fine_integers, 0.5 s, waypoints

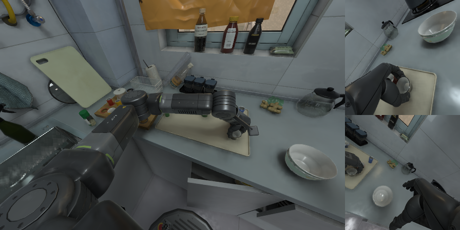R 444 -257 1054, 0 0 -100, 100 0 0, 96, tips 15 -12 123, 21 106 124, 4 106 125, -13 107 122, -28 104 102. L 530 -3 837, 0 0 -100, -82 57 0, 37, tips 16 -22 124, 24 -74 125, 7 -75 125, -10 -40 63, -21 -39 57. Base. Head 32 37. Camera 146 44 1272, 58 42 -70, 52 -85 -8
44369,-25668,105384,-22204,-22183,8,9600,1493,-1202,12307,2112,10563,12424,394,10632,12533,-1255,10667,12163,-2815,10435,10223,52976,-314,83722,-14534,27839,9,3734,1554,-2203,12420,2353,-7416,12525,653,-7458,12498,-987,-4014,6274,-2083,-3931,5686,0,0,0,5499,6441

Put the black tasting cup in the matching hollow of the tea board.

44357,-25660,105392,-22214,-22194,6,9600,1492,-1200,12307,2112,10562,12425,393,10631,12533,-1256,10666,12164,-2815,10434,10224,52917,-287,86545,-14526,27837,-2,2178,1548,-3148,12218,2349,-6764,12468,652,-6703,12341,-978,-4053,5747,-2069,-3931,5395,9,19,-5,5494,6441
